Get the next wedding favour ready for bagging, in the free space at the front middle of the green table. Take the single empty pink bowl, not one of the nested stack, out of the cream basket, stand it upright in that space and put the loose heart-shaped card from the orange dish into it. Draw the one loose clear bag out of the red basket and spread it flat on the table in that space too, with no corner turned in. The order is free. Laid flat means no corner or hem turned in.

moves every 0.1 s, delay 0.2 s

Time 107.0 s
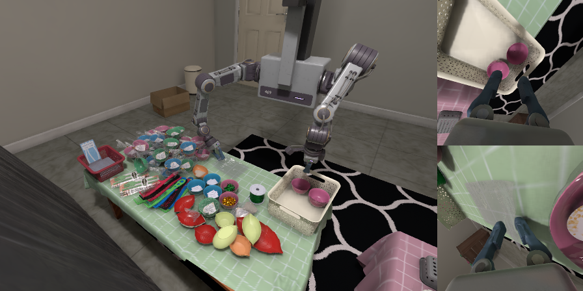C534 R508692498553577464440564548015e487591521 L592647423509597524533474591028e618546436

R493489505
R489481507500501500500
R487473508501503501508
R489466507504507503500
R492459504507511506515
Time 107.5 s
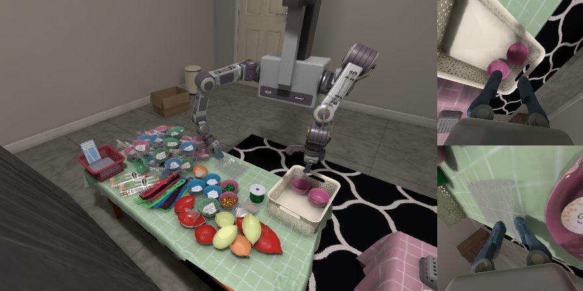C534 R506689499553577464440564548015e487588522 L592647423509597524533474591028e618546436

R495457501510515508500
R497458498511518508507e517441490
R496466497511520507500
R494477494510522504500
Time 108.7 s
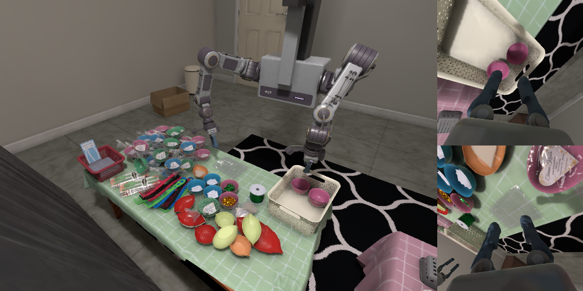C534 R498669496525590464477541588036e493560519 L592647423509597524533474591028e618546436

R490503488507524499500
R490503489508524499503
R490504489508524499500
R490504489508524499500
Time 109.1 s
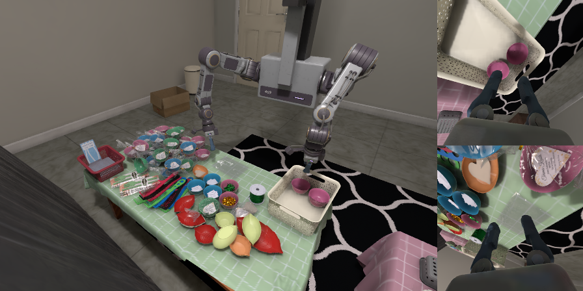C534 R495670493517593467502533594037e494560518 L592647423509597524533474591028e618546436

R490503489508524500500
R490503489508524500500
R490503489508524499500
R490503489507524499504
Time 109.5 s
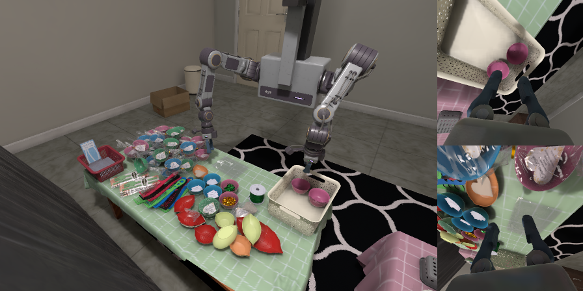C534 R492671489510595472526525593040e495560515 L592647423509597524533474591028e618546436

R490503489507524499500 L501505501
R490504490508524499505 L501514502
R491504490508524499500 L503528504
R490504490508524499500 L505543506
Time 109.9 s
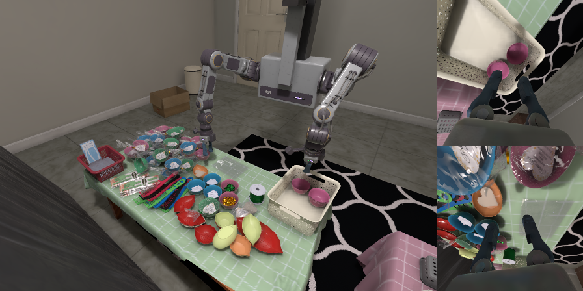C534 R489672486505597478550517585044e497560513 L592648423509597524533474591028e618546436

R490503489508524500500 L506552508500499500500
R491503490508524500503 L506556509
R491503490508524499500 L506551508
R491503490507524499500 L505541507
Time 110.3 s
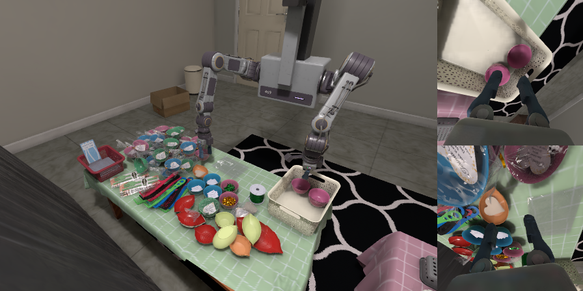C534 R486674483501599485570509570045e498563510 L593659425509597525532474591028e615553433

R491503490507523499500 L503527505
R492503491507521499500
R493503492506518499500 L501506501
R495502494505514500500
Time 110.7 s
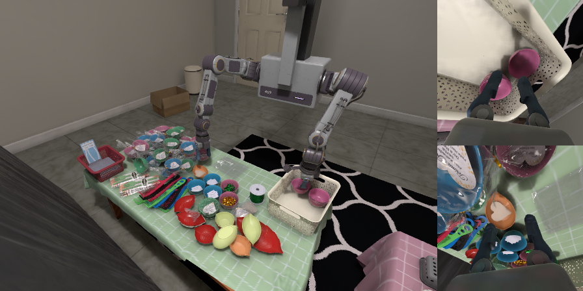C534 R483675480500600494586503551048e499566508 L595673427509597525532474591028e612564429

R497501496503509500500
hold
R499500499
hold
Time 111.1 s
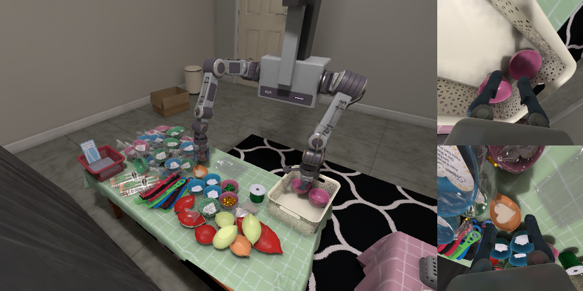C534 R481675478500600500594500535048e499568507 L595674427509597524532474591028e612565429

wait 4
R500500501
hold
hold
hold
R501506497500501500503
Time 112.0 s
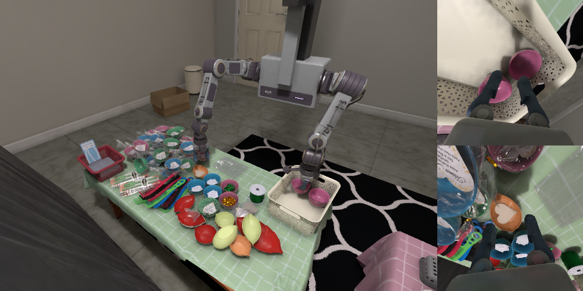C534 R481675478500600500594500534048e499569507 L595674427508597524532474591028e612565429

R503513495500502500500
R505524491500503500500
R506531490500504500500
R506535491500504500500
R505534493
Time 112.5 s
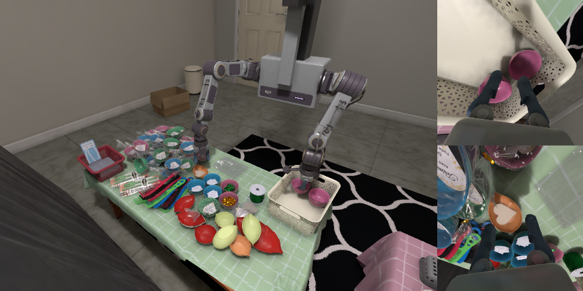C534 R481679476500600500595500532051e499572506 L595674427508597524532474591028e612565429

R503530495
R501524498
R500515499
hold
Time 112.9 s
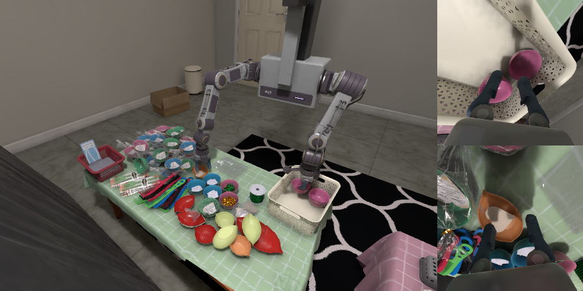C534 R483689474500600500596500529051e500582503 L595674427509597524532474591028e612565429

hold
hold
hold
R500501500
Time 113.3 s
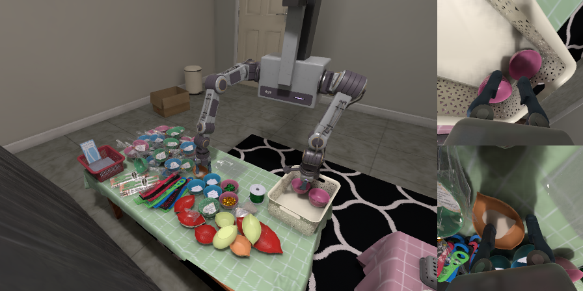C534 R483693474500600500596500529051e501586503 L595674427508597524532474591028e612565429

R500504500
R500506500
R500507500
R501507500
R500507500
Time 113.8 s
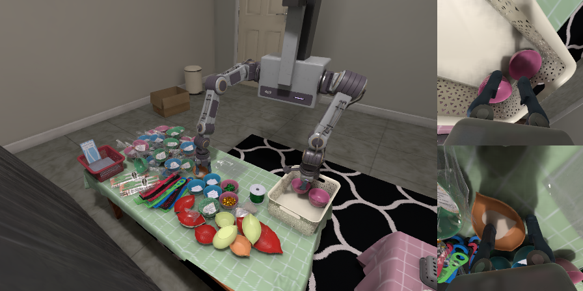C534 R483694474500600500596500529051e501587503 L595674427508597524532474591028e612565429

R500500500
hold
hold
hold
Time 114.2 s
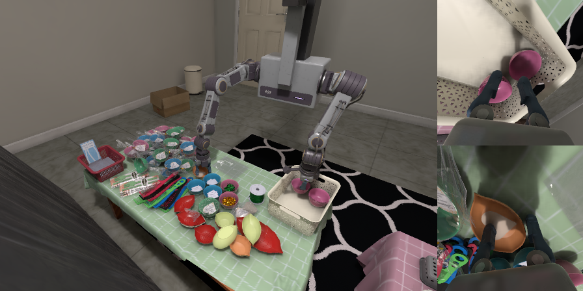C534 R483695473499600500596501529051e501588503 L595674427508597524532474591028e612565429

hold
hold
R501501500500500500496
R500501500500500500479
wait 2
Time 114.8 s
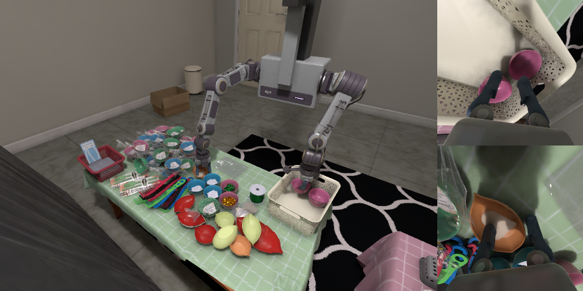C534 R483695473500600500596500529050e501588503 L595674427508597524532474591028e612565429

R500502500500500500475
R499502500
hold
hold
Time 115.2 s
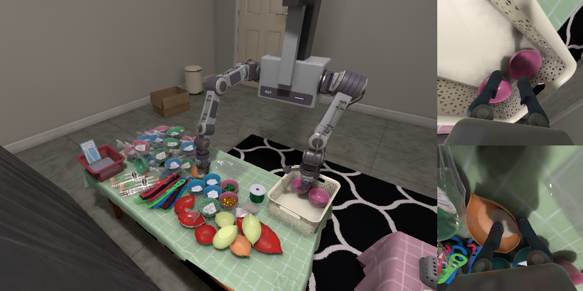C534 R483695473500600500596501529020e501588503 L595674427509597524532474591028e612565429

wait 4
R501499501502500496500
R503497502503500493500
R505495502504500488500
R506494502505500485494
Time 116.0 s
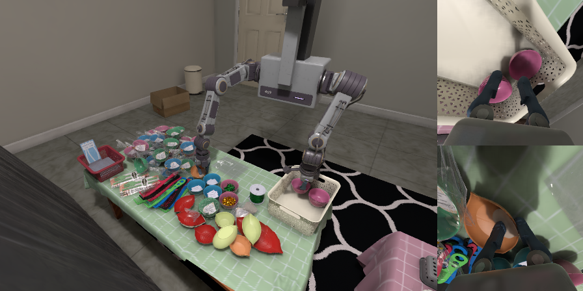C534 R483695473500600500596500529016e501588503 L595674427509597524532474591028e612565429

R506493502505501483500
R506494502506501483500
R506494502505500485490
R505495502503500489495
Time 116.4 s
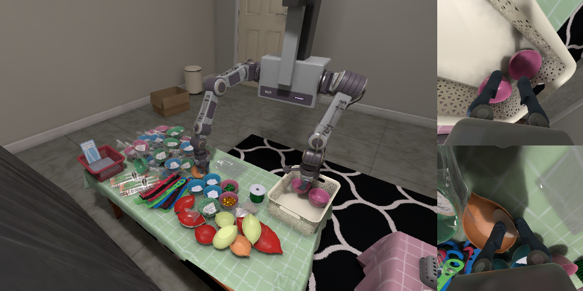C534 R484693474514599505595485529015e500590504 L595674427508597524532474591028e612565429

R500500500500500500500
R499505500499500504506
hold
R499501499500500502497
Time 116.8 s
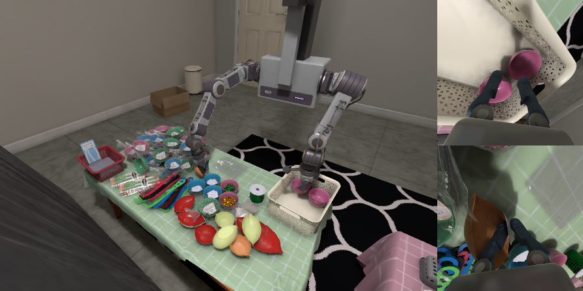C534 R485691474526596508592472527002e499593506 L595674427508597524532474591028e612565429

hold
hold
R500500500500500500509
hold
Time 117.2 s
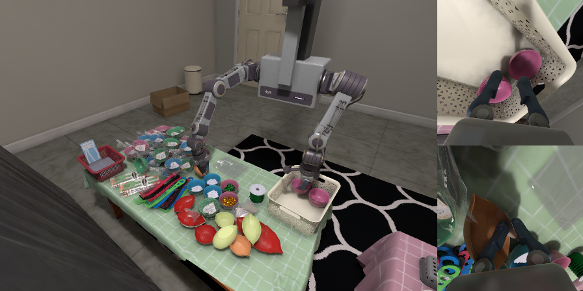C534 R485692474523597508593476528005e499592505 L595674427508597524532474591028e612565429

hold
hold
R500500500499500500495
R500499500
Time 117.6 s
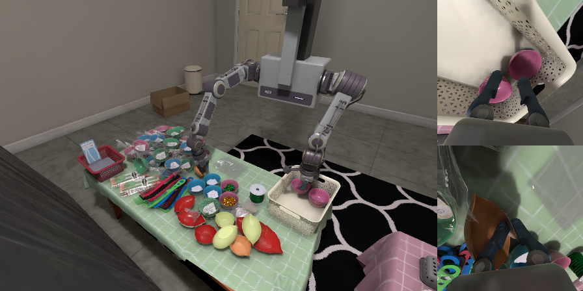C534 R485692474523597508593476528004e499592505 L595674427508597524532474591028e612565429

R499498500499500502500
R498497500498500506500
R495495499497500510500
R494492498496500513500
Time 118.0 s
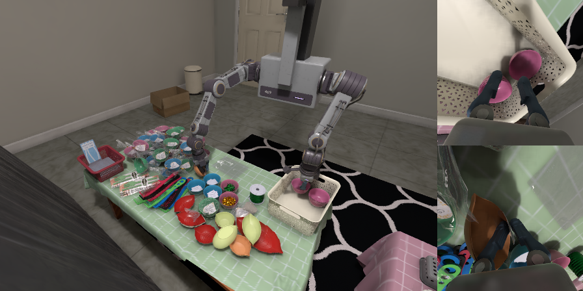C534 R485692474522597507593477528002e499592505 L595674427508597524532474591028e612565429

R493490498495500515500
R493489498496500514500
R494488498496500512500
R495487498
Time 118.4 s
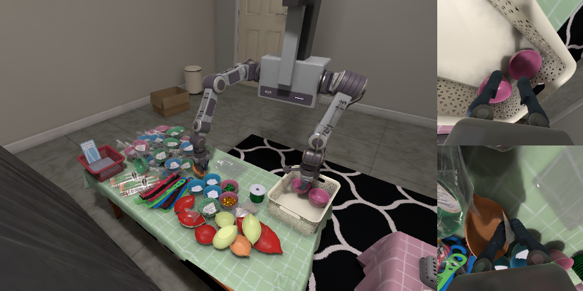C534 R483690474511599503595489528001e499586504 L595674427509597524532474591028e612565429

R497487499
R498487499
R499486500
R501486500
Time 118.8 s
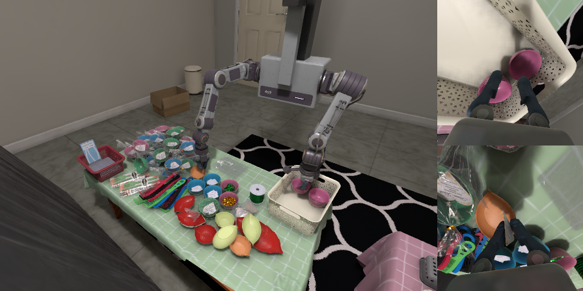C534 R482686473500600500596500529001e500580504 L595674427509597524532474591028e612565429

R502486501
hold
hold
R501498500
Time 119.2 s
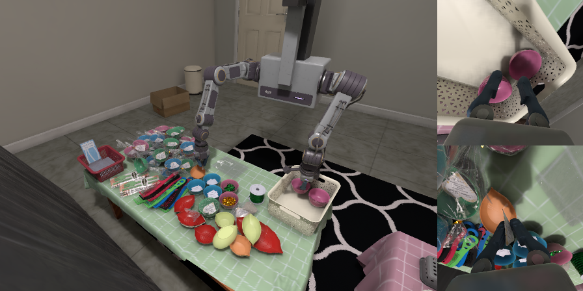C534 R482682473500600500596500529001e500576504 L595674427508597524532474591028e612565429

hold
hold
hold
R505497502 L501507502500500500497
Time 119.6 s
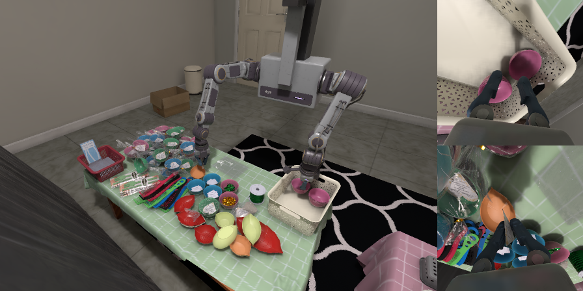C534 R482680473500600500596500529001e500575505 L595674427508597524532474591028e612565429

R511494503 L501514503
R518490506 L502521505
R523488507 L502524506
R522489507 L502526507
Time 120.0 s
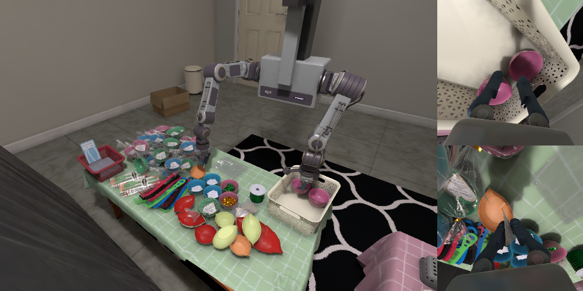C534 R484679474500600500596500528001e500573505 L595677428509597524532474591025e612566429

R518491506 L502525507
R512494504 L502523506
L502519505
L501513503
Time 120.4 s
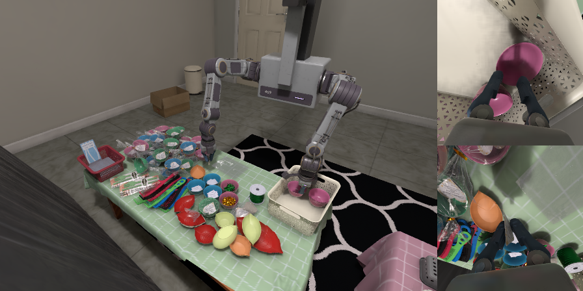C534 R491676476500600500596500529001e501568505 L596684430509597525532474591025e610573428

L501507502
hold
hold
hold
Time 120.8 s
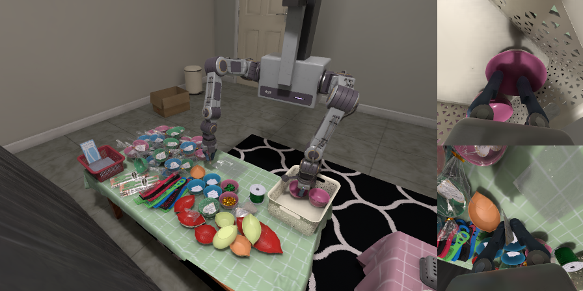C534 R492675476500600500596500529001e501567505 L596688431509597524532474591025e609577428

L500493500
L500485500
L499479499
L497477497
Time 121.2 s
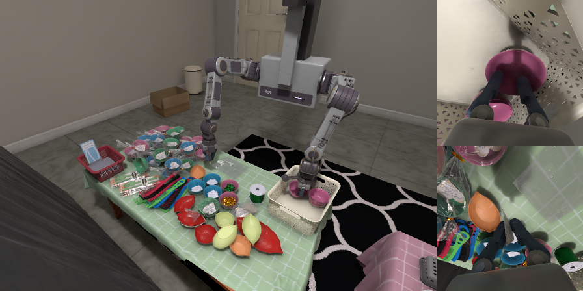C534 R492675476500600500596500529001e501567505 L596688431509597524532474591025e609577428

L491481492
L484486487
L480492483
L480495483
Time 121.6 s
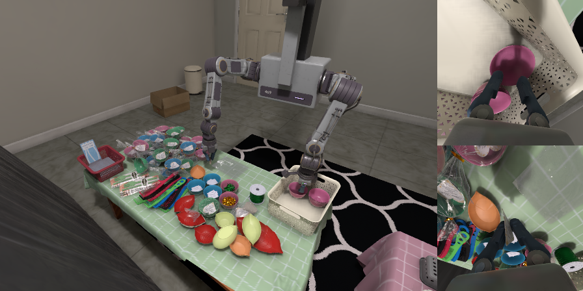C534 R492675476500600500596500529001e501567505 L595681430508597524532474591025e610571429

L486498488
hold
L497500498
hold
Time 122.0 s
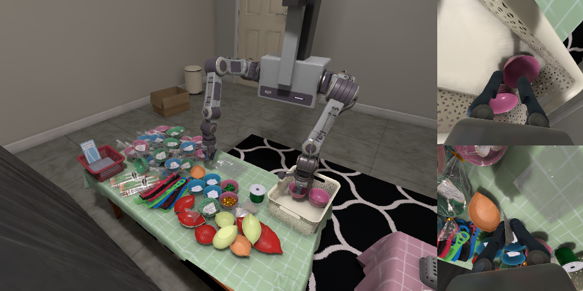C534 R491675476500600500596500529001e501567505 L589680425509597524532474591025e608571430

hold
L502505496
L505511494
L507517495500499500500
L506521498
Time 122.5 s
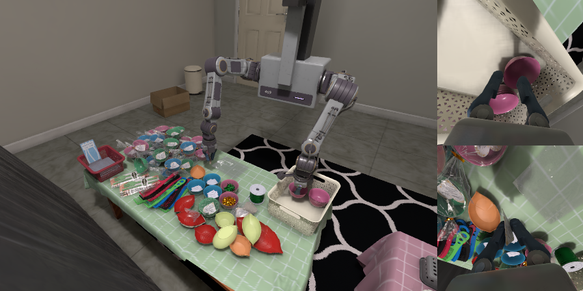C534 R492675476500600500596500529001e501567505 L589680425509597524532474591025e608572430

L504521501
L503519503
L501513503
hold
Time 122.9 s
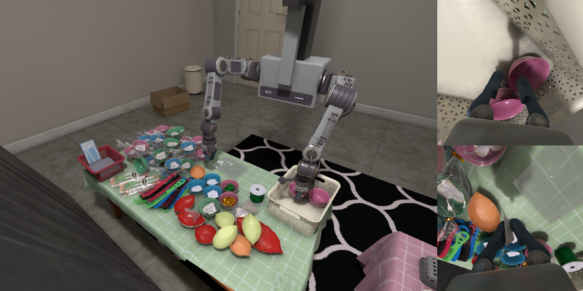C534 R492675476500600500596500529001e501567505 L591686424508597525531474591025e608577429

hold
hold
hold
L500500500500500500476
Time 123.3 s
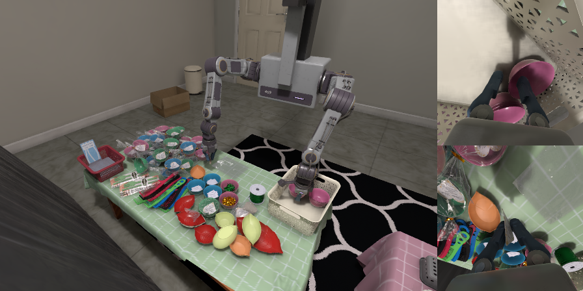C534 R492675476500600500596500529001e501567505 L591689424508597525531474591025e607580429

hold
hold
hold
hold
hold
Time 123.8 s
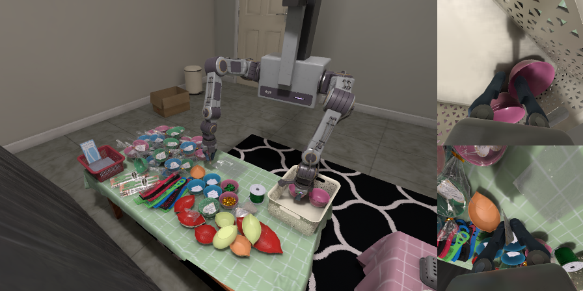C534 R492675476500600500596500529001e501567505 L591689424508597525531474591012e607580429

hold
hold
hold
hold
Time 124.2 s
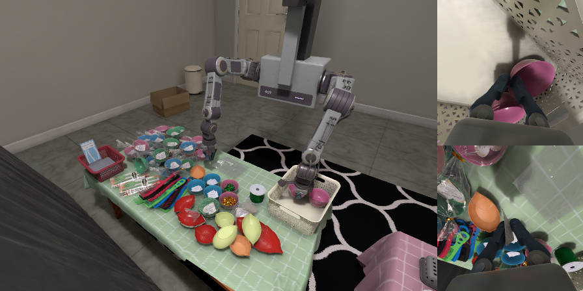C534 R492675476500600500596500529001e501567505 L591689424508597525531474591001e607580429

hold
hold
L500498500
L500490499
L500479498
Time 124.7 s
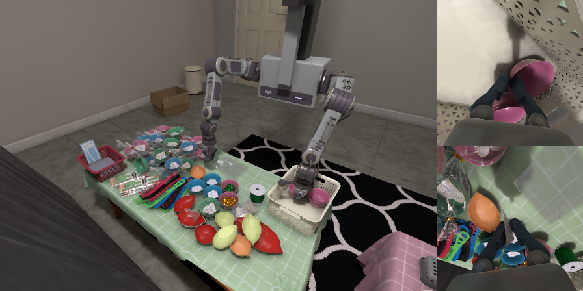C534 R492675476500600500596500529001e501567505 L591689424508597525531474591001e607580429

L500462497
L499448496e512455503
L498436495
L496432497
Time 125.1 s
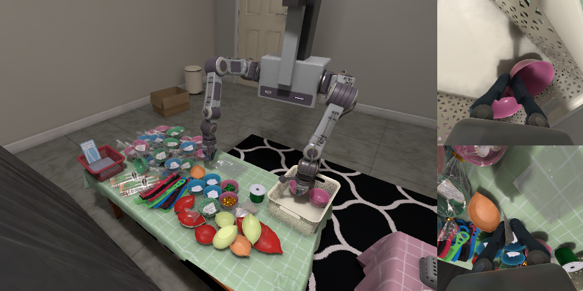C534 R492675476500600500596500529001e501567505 L591682424508597524531475592001e608575429

L487440505
L475453515
L460471528
L449484537
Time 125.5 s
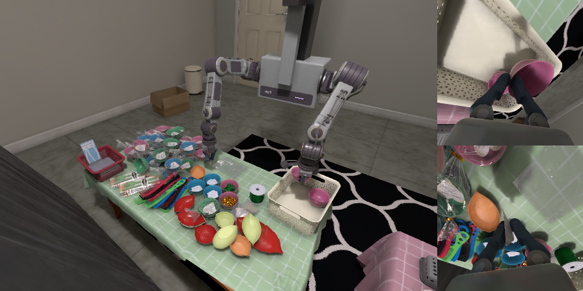C534 R492675476500600500596500529001e501567505 L589662423508597524531475592001e612558432

L442494543
L439498546
L438500547
L439501546
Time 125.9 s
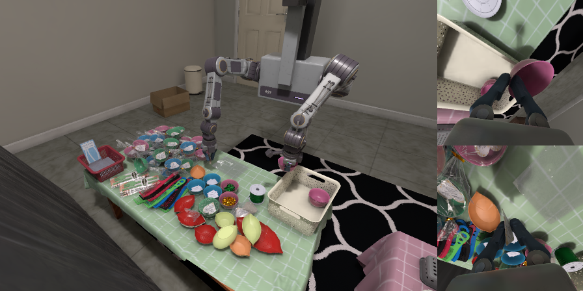C534 R492675476500600500596500529001e501567505 L574657434509597524531474592001e606554437

L444507543
L450516538
L462531529
L474545520
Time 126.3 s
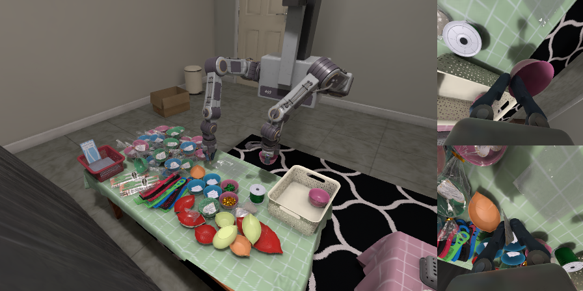C534 R492675476500600500596500529001e501567505 L555657448509597524531474591001e594558444

L485557511
L493562505
L498558501
L500549500
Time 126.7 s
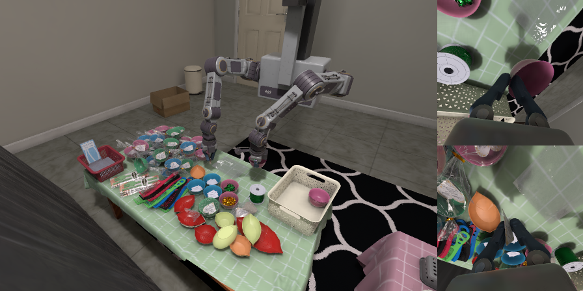C534 R492675476500600500596500529001e501567505 L547671455509596525531473591001e586570448

L501537499
L501528499
L500517499
L500509499
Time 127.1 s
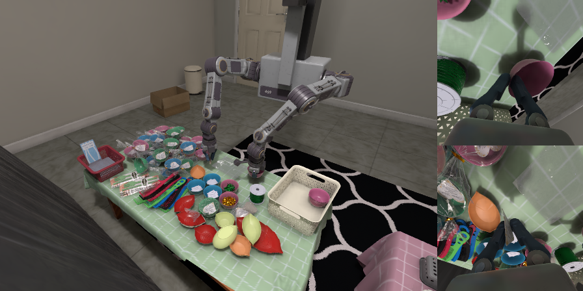C534 R492675476500600500596500529001e501567505 L547686455509596525531474591001e583584450

hold
hold
hold
L500501500500500500516
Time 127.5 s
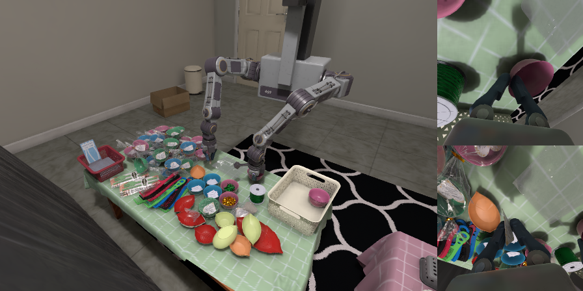C534 R492675476500600500596500529001e501567505 L547689455508597525531474591001e582588451

hold
hold
L500500500
hold
hold
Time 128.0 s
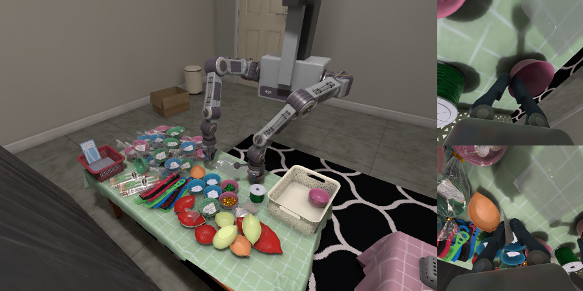C534 R492675476500600500596500529001e501567505 L547689455508597525531474591001e582588451

hold
hold
hold
hold
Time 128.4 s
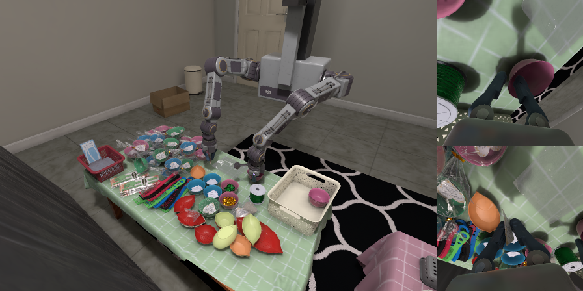C534 R492675476500600500596500529001e501567505 L547689455508597525531474591018e582588451

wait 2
L500498500
L499491498
L498480495
L497464490
R501500499 L497450486e508460491
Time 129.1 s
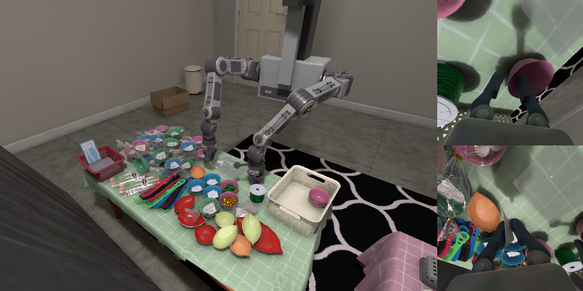C534 R492675476500600500596500529001e501567505 L547688455508597525531474591022e582588451

R509500497501500499500 L498440483e512453490
R519499494501500496500 L502436481500501500504
R535498490503500492500 L513441477
R548498487503500489500 L527450474500500500508
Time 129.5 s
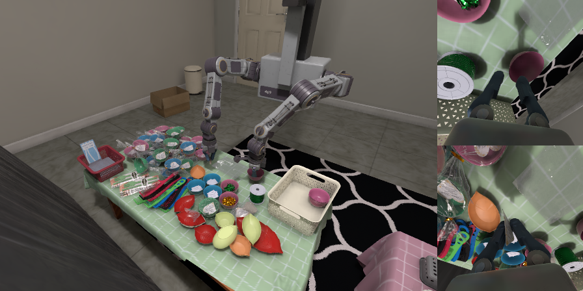C534 R492675476500600500596500529001e501567505 L546675451508597524531474592022e584577448

R560497484505500486500 L542461470
R568496482505500485500 L554469467501500499505
R571495481505500484500 L561475465
R572495481505500483500 L564477465501500499504
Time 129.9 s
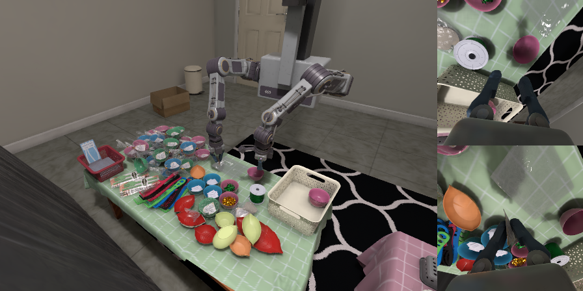C534 R505675472510599503595489528001e504567503 L552659443507597524531475592030e592562444

R570497482505500483500 L562479467
R567499484505500483500 L557481470
R557505488504500486500 L547485476e532484493
R545510492503500490500 L535489482
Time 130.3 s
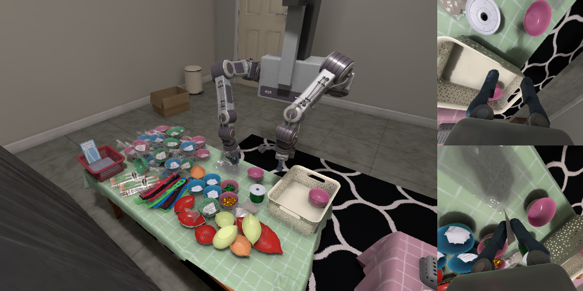C534 R526674466527596508592472527001e508571498 L570651432508597524531475592038e604552439

R533516497502500494500 L522494489
R525520499 L511497494500500499503
R519525502 L504499498500500500503
R516528503
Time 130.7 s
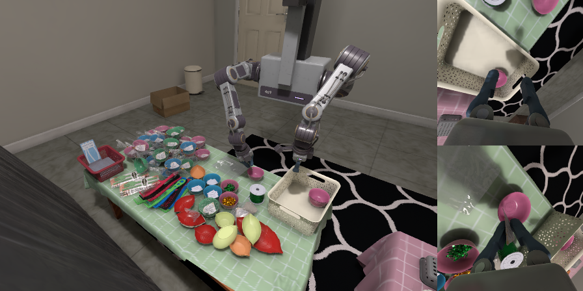C534 R543676463539591512588459526001e512577495 L583647426508597525531474591038e613547438

R514528504 L501500500500500500500
R511525503500500500525
R507517503
hold
